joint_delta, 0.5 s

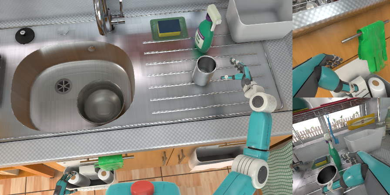R joints 59 53 -19 58 89 -47 38, 497 -328 894, 56 75 -35, 80 -60 0, 63, tips 10 -8 81, 14 69 82, 3 70 83, -8 70 80, -19 69 68. L joints 22 67 -95 73 61 54 38, 232 259 569, 30 -58 -75, -93 0 -37, 56, tips 10 2 82, 14 -64 83, 3 -64 83, -8 -65 80, -19 -64 70. Torso joints 365. Camera 102 -11 1676, 38 -4 -92, -11 -99 0

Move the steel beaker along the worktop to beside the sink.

R491496546527466479520500 L449515581521470485501501t500500500m500501500r500499500l500500500 T451
